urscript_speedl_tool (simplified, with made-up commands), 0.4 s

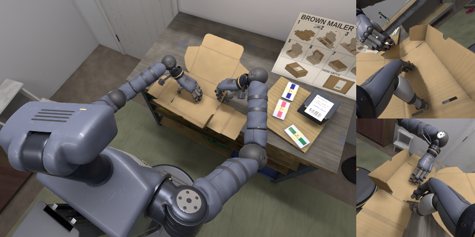R 129 830 483, -10 98 -14, -84 0 54, 14, tips 16 31 125, 21 58 126, 4 62 125, -13 62 122, -28 63 109. L -39 907 556, 0 100 -7, -85 4 53, 96, tips 15 13 122, 21 -106 124, 4 -106 125, -12 -107 121, -28 -105 102. Base. Camera 1722, -10 90 42, 99 11 0

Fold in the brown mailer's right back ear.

right: speedl(in_tool([-0.013, 0.001, 0.065, 0.00, 0.00, 0.00]), a=5)
right: rq_move(255)
right: set_thumb([-0.001, 0.017, 0.000])
right: set_index([0.000, -0.009, -0.001])
right: set_middle([-0.002, -0.017, 0.000])
right: set_ring([0.000, -0.016, 0.000])
right: set_little([0.000, -0.016, 0.000])
left: speedl(in_tool([0.000, 0.000, 0.000, 0.00, 0.00, 0.00]), a=5)
left: rq_move(17)
left: set_thumb([0.000, 0.000, 0.000])
left: set_index([0.000, 0.000, 0.000])
left: set_middle([0.000, -0.002, -0.001])
left: set_ring([0.000, 0.000, 0.000])
left: set_little([0.000, 0.000, 0.000])
set_base([0.000, 0.000, 0.000])
